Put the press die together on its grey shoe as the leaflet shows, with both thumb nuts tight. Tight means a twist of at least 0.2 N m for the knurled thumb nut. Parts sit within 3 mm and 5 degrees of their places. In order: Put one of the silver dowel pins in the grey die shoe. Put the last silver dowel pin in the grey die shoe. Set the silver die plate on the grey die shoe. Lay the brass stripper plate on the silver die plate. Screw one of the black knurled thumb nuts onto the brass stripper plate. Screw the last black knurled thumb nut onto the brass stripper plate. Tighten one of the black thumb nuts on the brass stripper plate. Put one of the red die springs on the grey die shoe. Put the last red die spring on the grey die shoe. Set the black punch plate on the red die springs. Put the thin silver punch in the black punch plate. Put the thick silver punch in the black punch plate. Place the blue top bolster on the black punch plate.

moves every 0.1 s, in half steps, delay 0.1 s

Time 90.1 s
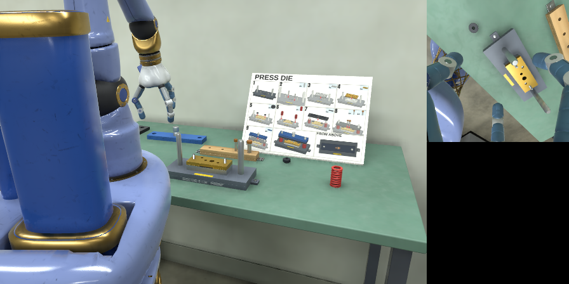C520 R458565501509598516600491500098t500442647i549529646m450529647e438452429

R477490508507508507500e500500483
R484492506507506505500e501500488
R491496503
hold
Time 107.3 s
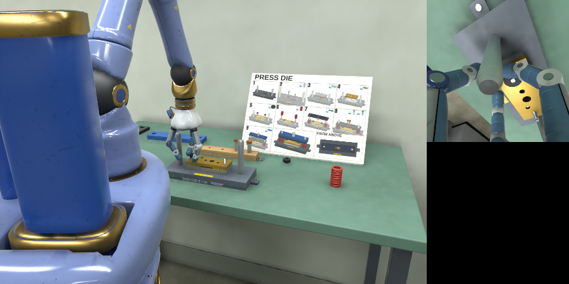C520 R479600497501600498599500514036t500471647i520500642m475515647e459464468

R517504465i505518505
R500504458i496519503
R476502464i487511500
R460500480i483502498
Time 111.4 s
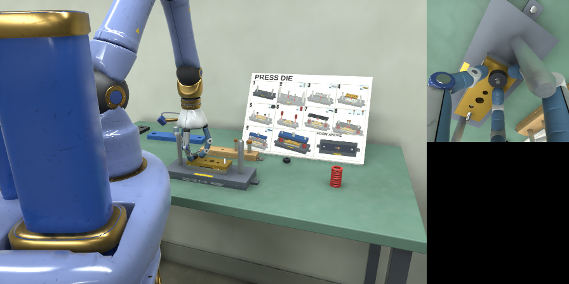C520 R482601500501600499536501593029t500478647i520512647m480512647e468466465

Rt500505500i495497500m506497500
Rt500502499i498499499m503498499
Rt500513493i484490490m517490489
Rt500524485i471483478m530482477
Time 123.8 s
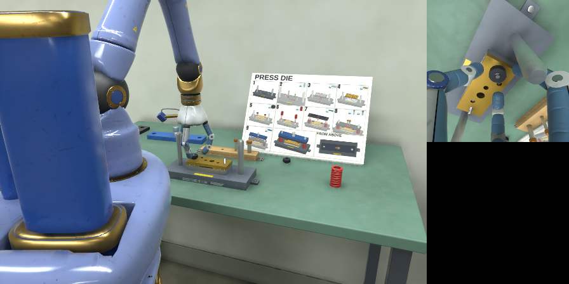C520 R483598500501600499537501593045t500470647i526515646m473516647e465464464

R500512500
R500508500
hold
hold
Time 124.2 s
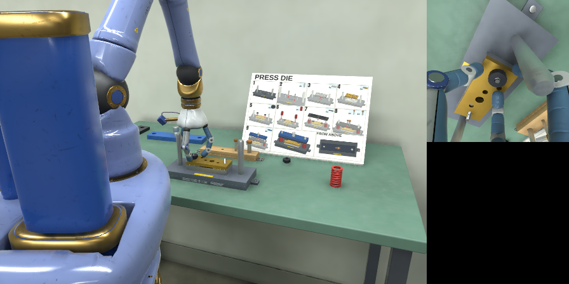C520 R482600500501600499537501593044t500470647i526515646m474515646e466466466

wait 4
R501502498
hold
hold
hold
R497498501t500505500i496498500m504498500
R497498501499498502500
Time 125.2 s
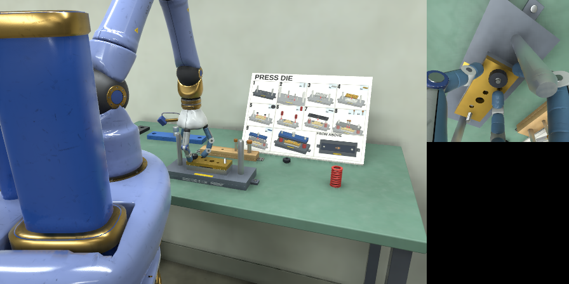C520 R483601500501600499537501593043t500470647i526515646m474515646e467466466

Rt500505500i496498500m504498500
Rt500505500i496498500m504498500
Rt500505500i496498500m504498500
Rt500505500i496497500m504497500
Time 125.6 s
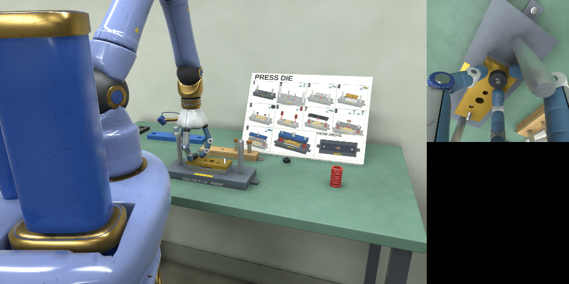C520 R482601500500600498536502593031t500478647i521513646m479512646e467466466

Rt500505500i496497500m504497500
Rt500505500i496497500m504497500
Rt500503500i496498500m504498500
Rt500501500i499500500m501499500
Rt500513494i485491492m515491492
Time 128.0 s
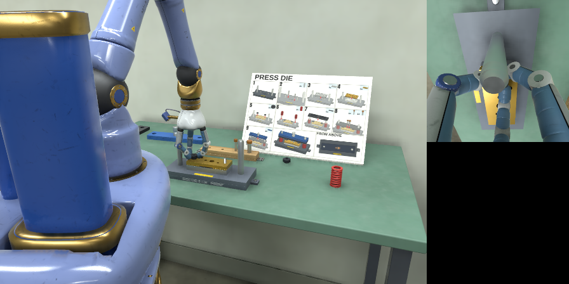C520 R481601500500600499583501556015t500486645i513496642m490518645e463466469

Rt502528481
Rt502528481
R500500500t502528481m523456466
Rt502528481
Rt502528481
Rt502527482
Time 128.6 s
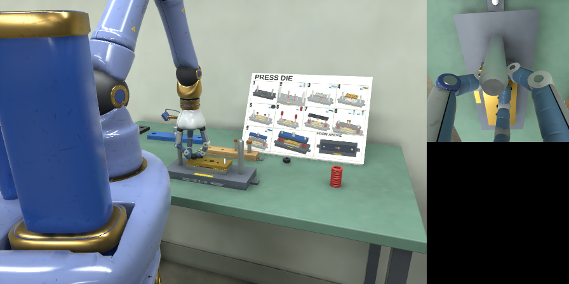C520 R481601500500600499583501556015t500487644i512496642m489518645e463466469

R500500500500500500500t502527482
Rt502527482
Rt502527482
Rt502527482
Rt502523485i468507482m526460468
Rt501510495i485503494m516479488
Rt500499500i501500500m500500501
Rt500499500i501501500m499500500
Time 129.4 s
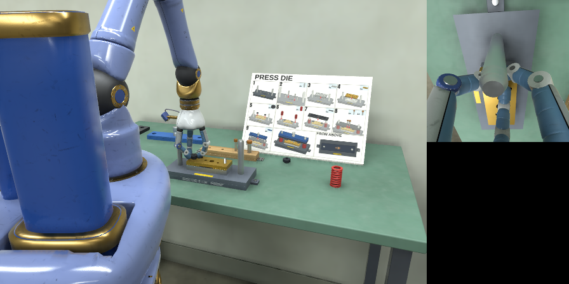C520 R481601500500600499583501556015t500487645i512496642m489518645e462466469

Rt500499500i501501500m499500500
Rt500499499i501502499m498500499
Rt500496500i503504500m496501500
Rt500490500i510510502m491501500
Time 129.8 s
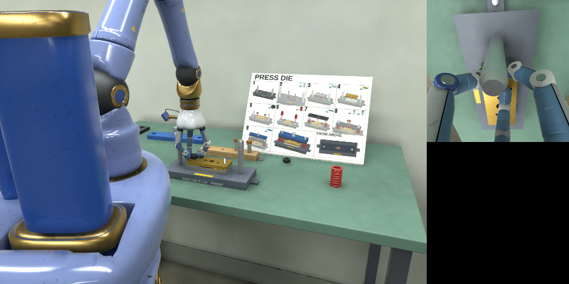C520 R481601500500600499583501556022t500483645i515498642m486521645e462466469

Rt500490502i513513504m488496501
Ri507513503m489495501
Ri501508502m495497501
Rm496497501
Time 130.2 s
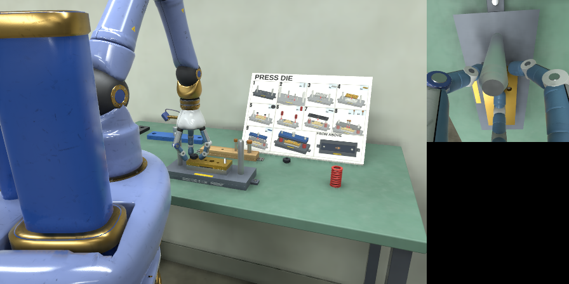C520 R481601500500600499583501556040t500473646i525512646m475516646e462466469

Rm497497500
Rm498497500
Ri498502500
R501498498t500497500i501504500m497500500
R507480497t500492500i506507500m492504500
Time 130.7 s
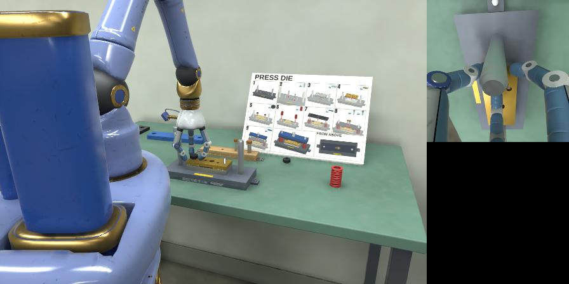C520 R481601500500600499583501556041t500473647i525513647m472513646e462466469

R515458496502498501500i507507500m495504500
R542454502508492496500i505503500m499503500
R577464512512484489500i502500500
R598478519515480486500m502501500
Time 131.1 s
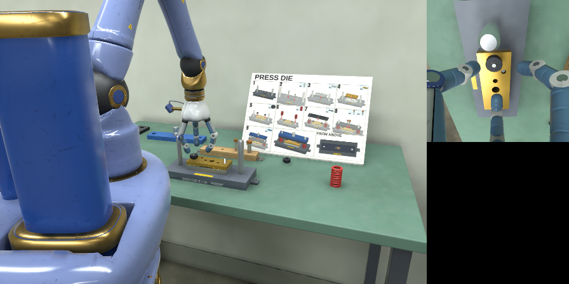C520 R490593501503600504579495561055t500465647i531519647m468517646e463462461

R604490521513478485500
R604498521509478484500
R604504521506478485500
R606508522501478488500
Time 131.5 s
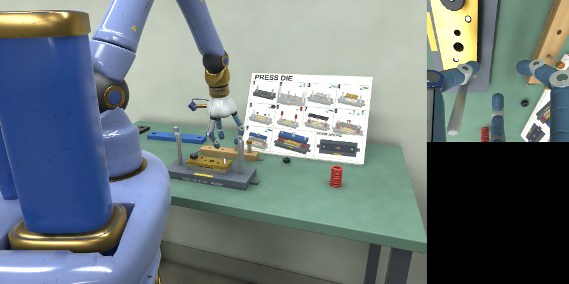C520 R510591505511599511568485571054t500465647i531518647m469518646e469464461

R606512522498478492500
R608516523495478497500
R607518525490478500500
R607520525487478505500
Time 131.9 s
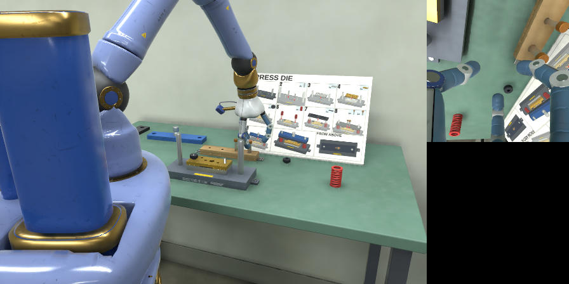C520 R533594510512599511555484582054t500465647i531518647m470518646e482472463

R605526524486478510500
R597532521488480511500
R588538520489482512500
R562540516492486509500
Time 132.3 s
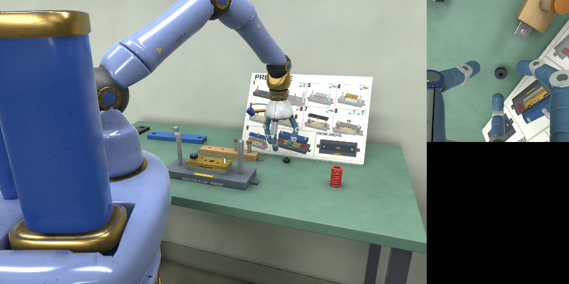C520 R554600515503600501543497590054t500465647i531518647m470518646e498490469

R532540510495492504500
R511526505
hold
R500500500
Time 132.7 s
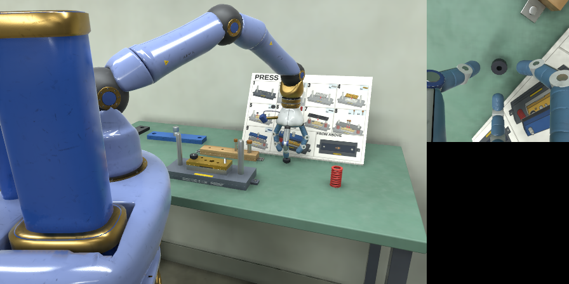C520 R560607516499600498538502592054t500465647i531518647m470518646e505505473

hold
R500500500t500502500i499499500m501499500
R497512501t500505500i496497500m504498500
R494528501503500499500t500505500
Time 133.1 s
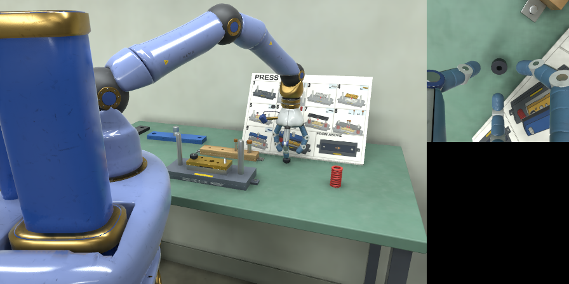C520 R560608516500600498538502592051t500468647i530517647m471517646e505505473

R494534501t500505500i496498500m504498500
R496530499501500498500t500505500i496498500m504498500
R497518501t500505500i496498500m504497500
Rt500505500i496498500m504497500
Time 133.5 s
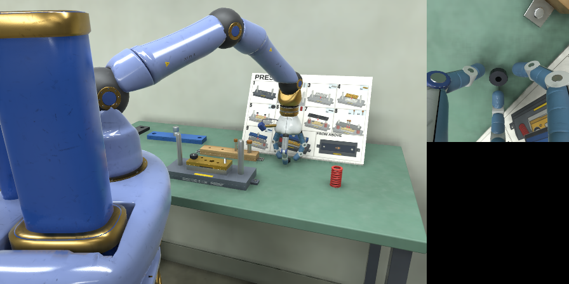C520 R559614516501600499538501592039t500474647i525514647m476514646e506508473

Rt500505500i496498500m504497500
R500500500t500505500i496498500m504498500
Rt500505500i496498500m504498500
Rt500505500i496497500m504498500
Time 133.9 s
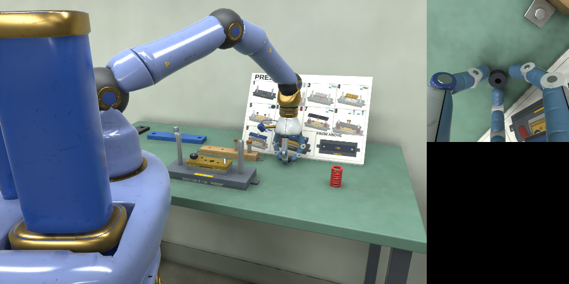C520 R559614517501600499538500592029t500480647i521512647m480512646e506508473

Rt500505500i496497500m504498500
Rt500505500i496497500m504498500
Rt500501500i499500500m500499500
Rt500505497i494497497m506496497
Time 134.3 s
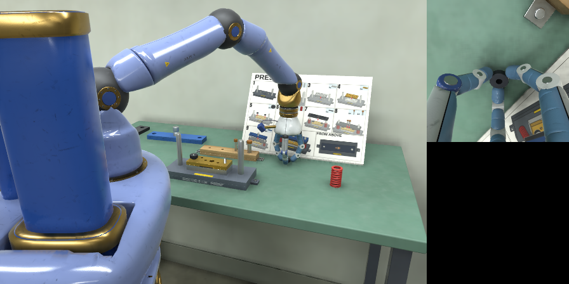C520 R559614517501600499538500592022t500484647i518510647m482511647e506508473

Rt500510494i488493493m512492493
Rt500513493i483490490m517490490
R500498500i485491492
R498480499
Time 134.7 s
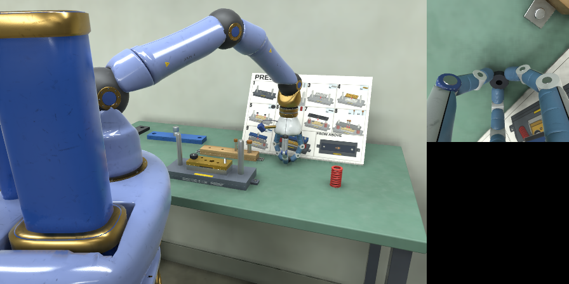C520 R559614517501600499538500592019t500485646i516509646m483510646e506508473

R495454497500504500500
R478430490500512500500
R459416479500522500500
R441414469500532500500
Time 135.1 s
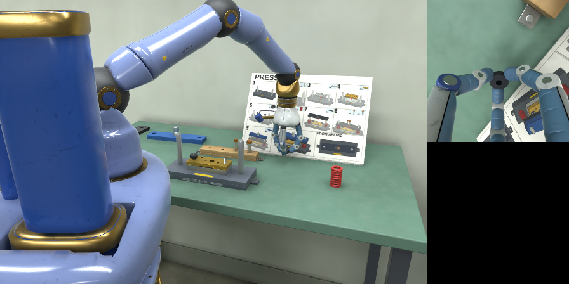C520 R555601514501600500546500589019t500485646i516509646m483510646e500495471

R429420463499540502500e444406469
R419430459499546502500
R414438455499548502500
R410448455499550502500
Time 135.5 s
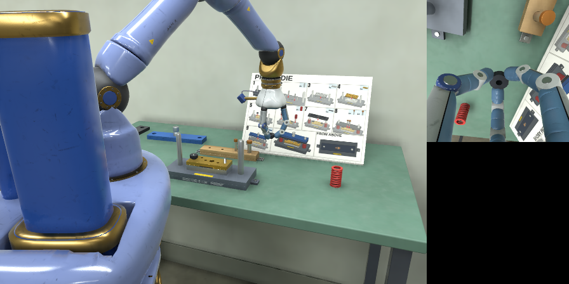C520 R539586506502600500571499570019t500485646i516509646m483510646e487476464

R406454452499554502500
R403466450499556502500
R400478448499556502500
R405504451498552503500
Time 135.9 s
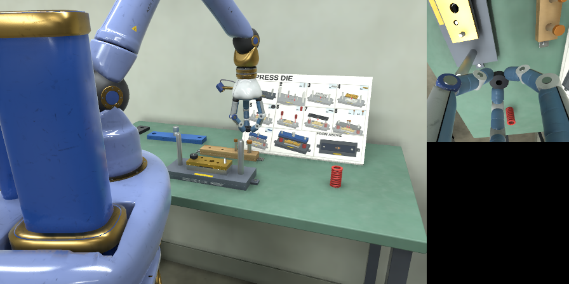C520 R521579497502600500591498542019t500485646i516509646m483510646e474465458

R415532458498548503500
R443554473499532502500
R473564486499516502500
R493558495
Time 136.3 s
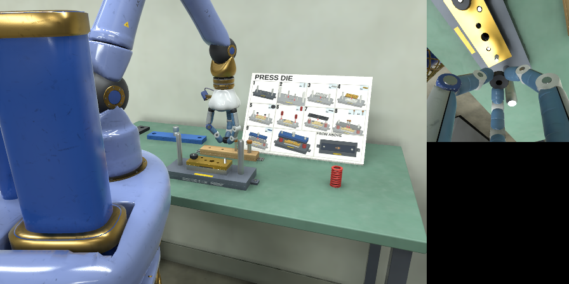C520 R506586489501600499599499514019t500485646i516509646m483510646e465461455

R499540497
R499520497
R500506500
hold
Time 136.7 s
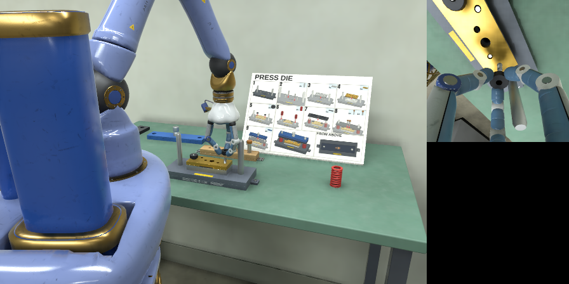C520 R506594489500600499599500513019t500485646i516509646m483510646e470464460

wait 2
R500504500
R499508502498500499500
R499510504
R499508504497500501500
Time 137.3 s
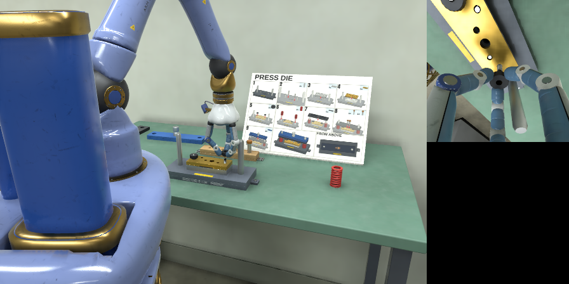C520 R506595489501600498599500513019t500485646i516509646m483510646e470465461

R501510503
R499510502
R500510500
R500510500
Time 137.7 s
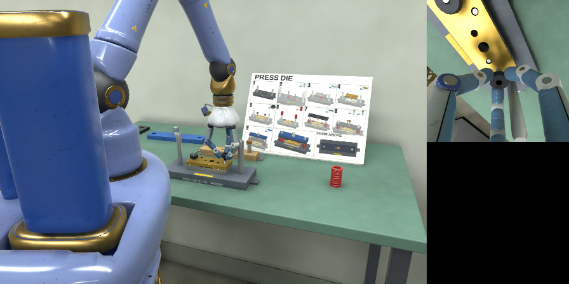C520 R506597490500600497599500513019t500485646i516509646m483510646e471466463

R500512500
R500510500
R498506499
R500502500
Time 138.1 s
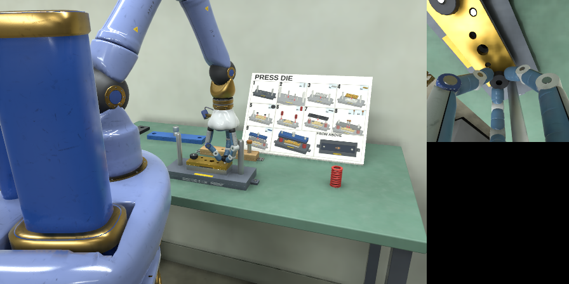C520 R506600490500600497599500513019t500485646i516509646m483510646e472467464

hold
hold
R500500500
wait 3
Rt499511495m517491491
hold
R501500498t500507497i492495496m511495495
R504498498502500501500t500501499i498499499m502499499
R505496496503500499500t500499500i500501500m499500500
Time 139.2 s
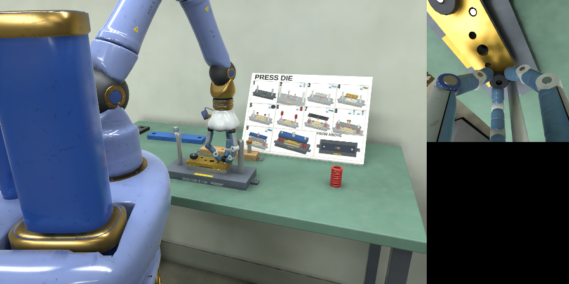C520 R506600490500600497599500513019t500485646i516509646m483510646e473467464

R503498495503500499500t500499500i501501500m499501500
Rt500499499i501501500m498502500
R499500494t500499499i501501499m497502500
R498500492t500492499i505504499m493504500
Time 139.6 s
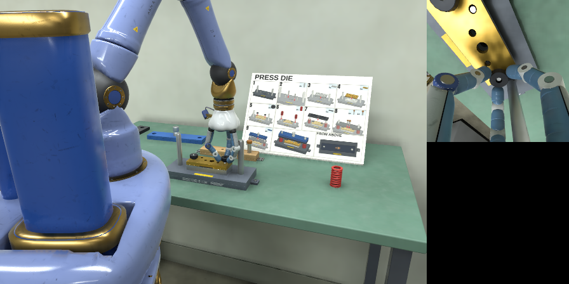C520 R506599489500600499599500513026t500481646i520511646m481511646e473467463

R495498487t500488500i508506500
R498498482t500491500i507506500
R509500477t500497501i505504501
R513500470i502502500
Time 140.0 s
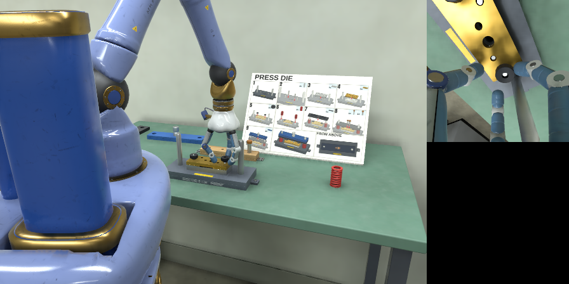C520 R507599485500600499599500513045t500471646i529517646m475514646e473466461

R503500463
R487500466i499499500
R470500477i498498500
R460500492i496495500
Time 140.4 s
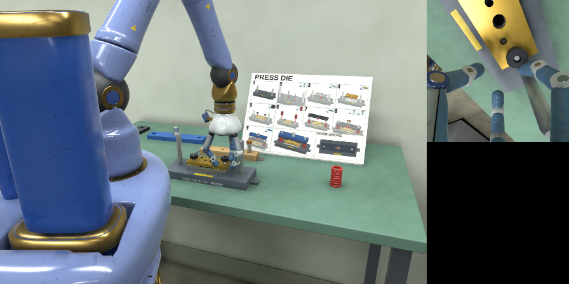C520 R506599479500600499599500513047t500471647i531522647m475514646e474465458

R458500515i496493499
R469502534i498488499
R490502546i506487501
R515504542i513493504
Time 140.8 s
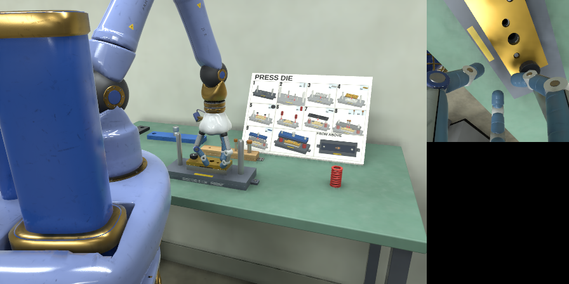C520 R499599483501600499599499512035t500471647i514513642m475514646e469464460

R535504524i516499505
R541504504i516504506
R537502485i512508504
R525500471i505508502
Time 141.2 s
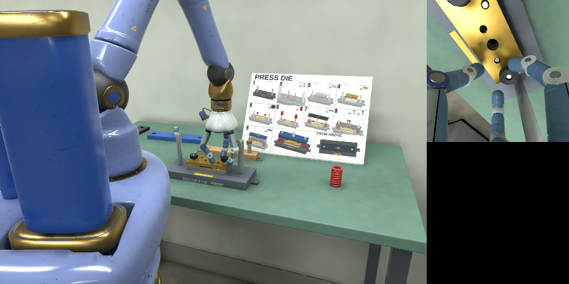C520 R506599485500600499599500514046t500471647i535509648m475514646e473466461

R506500463i499506501
R487500466i495503500
R468500476i490500499
R458502490i487494498
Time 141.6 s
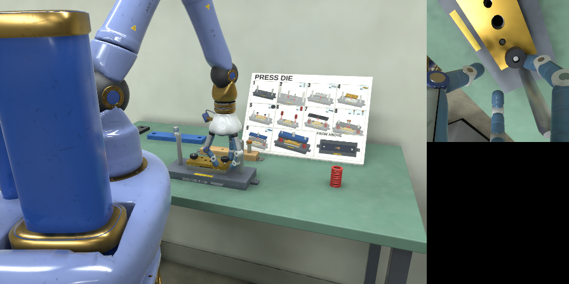C520 R506599480501600499599500513053t500471647i539523649m475514646e473465459

R458502512i487488497
R467502531i487482497
R486500541i493479497
R504500539i500474498
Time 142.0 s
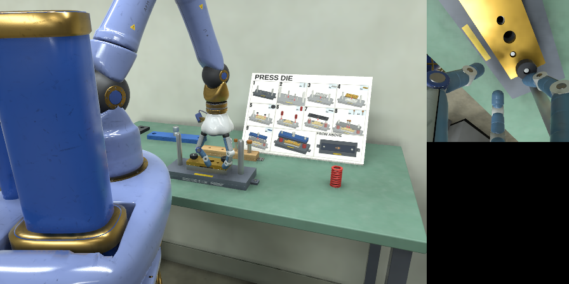C520 R501600483501600498599499511046t500471647i514534644m475514646e470465461

R519498528i508473499
R526498511i515476501
R523498492i517479501
R514500476i514483500
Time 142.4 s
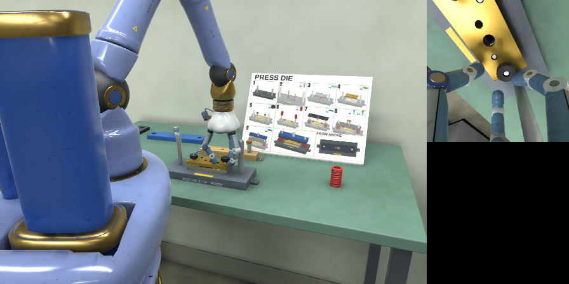C520 R506600485500600498599500512039t500471647i517519644m475514646e472466462

R498500467i511485500
R481502468i508486499
R462502474
R452502491i502485498
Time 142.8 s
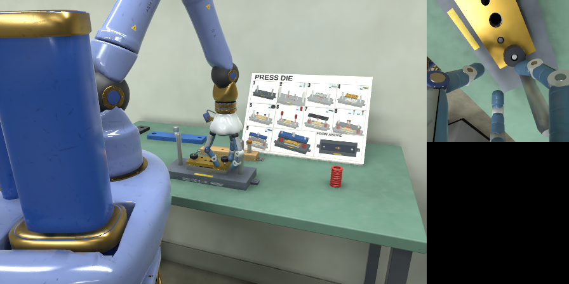C520 R507599479501600499599499512045t500471647i530517646m475514646e473465459

R453502516i502482498
R467504538
R496502544i499504502
R519500535i495512502
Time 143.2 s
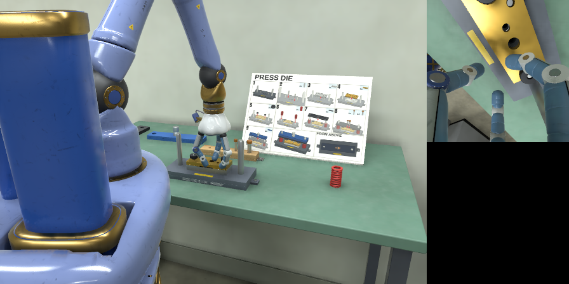C520 R499600483501600498599500513043t500471647i531501645m475514646e470464460

R532500520i495512502
R536500501
R534500482i498503500
R522500469i496503500
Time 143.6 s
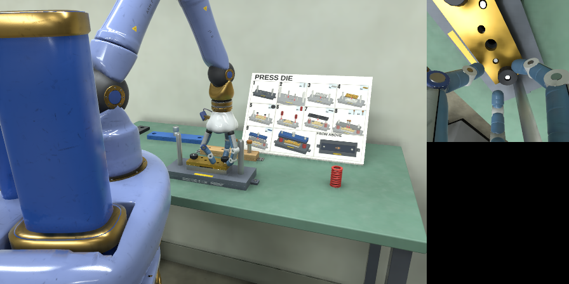C520 R506600486500600498599500514044t500471647i531513648m475514646e473467462

R505500462i493502499
R486500464i491501498
R468500473i491497498
R458500490i493495498
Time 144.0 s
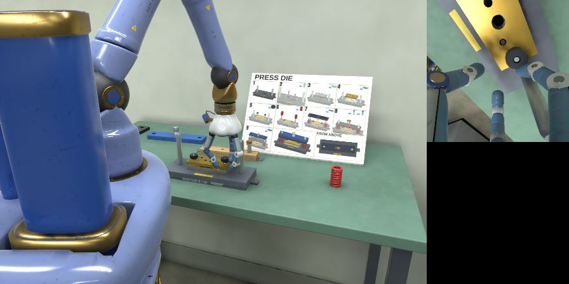C520 R506600479500600499599500513044t500471647i526520647m475514646e474466459

R458500515i496492498
R472500534i501491499
R494502544i507494502
R516502540i510500504
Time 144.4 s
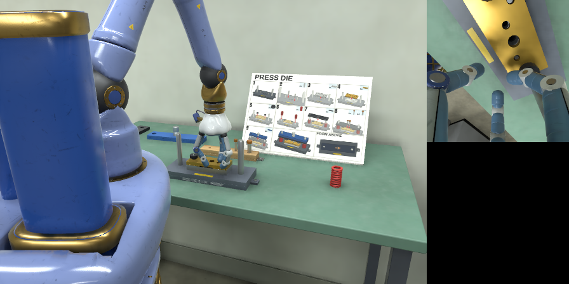C520 R500600484501600499599500513033t500471647i514510642m475514646e469465462

R537502528i513503504
R540502516i512507504
R527502507i510508503
Ri503507502
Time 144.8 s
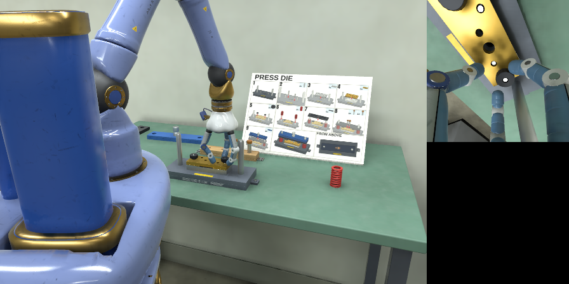C520 R506600488500600498599500513042t500471647i527511646m475514646e472467464

Ri498503500
hold
Ri496500499
hold
R498498496
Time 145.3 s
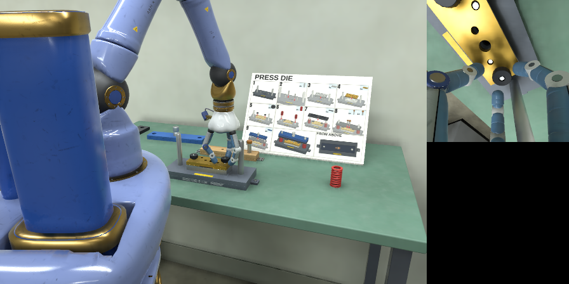C520 R506600488500600498599500513042t500471647i526515647m475514646e473467464

R497498491
R503498482
R514498473i499499500e515498479
R511500466e514496476
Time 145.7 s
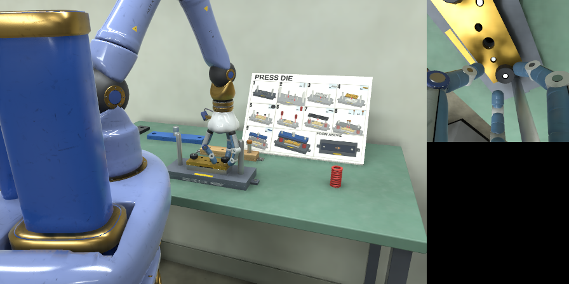C520 R506600486500600499599500513044t500471647i528516647m475514646e472467463

R497500462i494498499e504494481
R476500469i493497499
R460500480i493494498
R459500503499500502500i494493498
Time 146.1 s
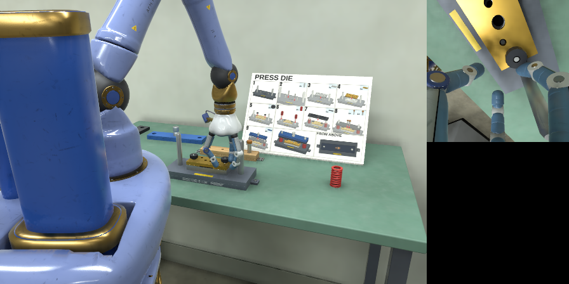C520 R505600479501600499599499513044t500471647i525522647m475514646e473465458

R463500525
R484502540i503495500
R506502543i507497502
R526502530i511499503
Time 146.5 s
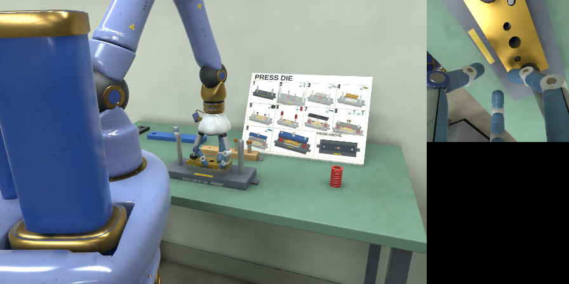C520 R499600483500600498599500513035t500471647i515512643m475514646e470464460

R538502512i512503504
R539502493i512506504
R535502478i508511504
R518500466i501512502
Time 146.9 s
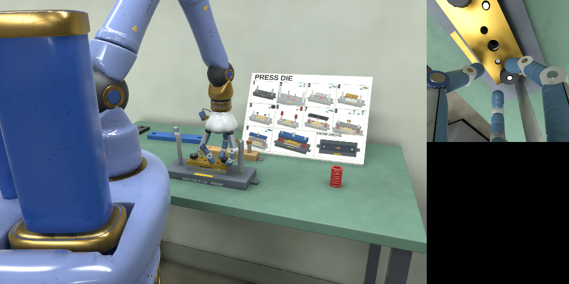C520 R506600486500600498599501514045t500471647i533506647m475514646e474467461

R497500462i494509500
R477500467i490503499
R463500479i487498498
R457500502i488491497
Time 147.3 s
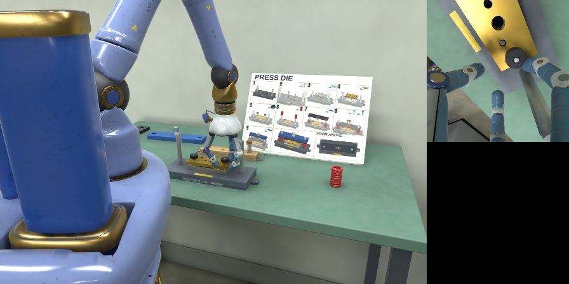C520 R505600479500600499599500513050t500471647i533526649m475514646e473465458

R461500524i490490497
R480500540i496485498
R504500544i504490501
R527502531i508496503
